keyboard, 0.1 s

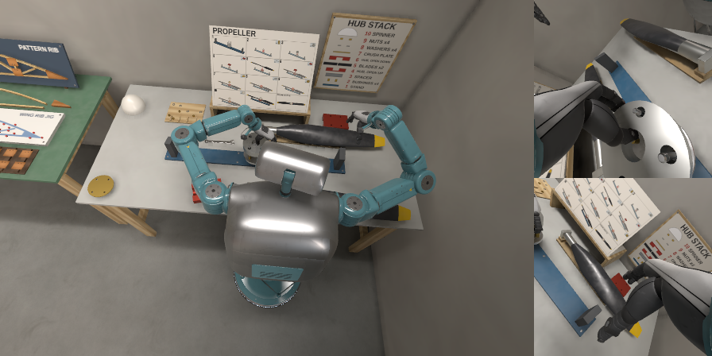R 412 845 694, 0 100 0, -18 0 98, 96, tips 15 -12 123, 21 106 124, 4 106 125. L 31 1041 751, -8 100 4, -100 -8 4, 39, tips 16 -20 125, 22 -73 125, 4 -74 126. Base. Camera 1199, 4 88 47, 100 -4 0

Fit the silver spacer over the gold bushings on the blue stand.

L> f11 x15
